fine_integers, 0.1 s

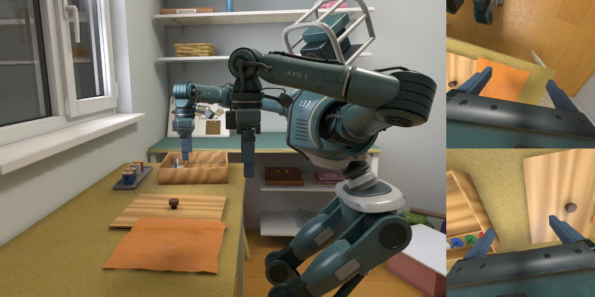R 499 -21 152, 0 0 -100, 0 100 0, 110. L 319 428 222, 0 0 -100, 0 100 0, 110. Base. Camera 359 1179 410, 1 -98 -20, -100 -1 -2
49859,-2074,15222,4,-31394,11,11000,31907,42786,22224,-1,31411,-23,11000,0,0,0

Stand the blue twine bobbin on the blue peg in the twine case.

49819,-2102,15255,-1,-31416,-8,11000,31856,42765,22249,0,31414,2,11000,3799,2034,798
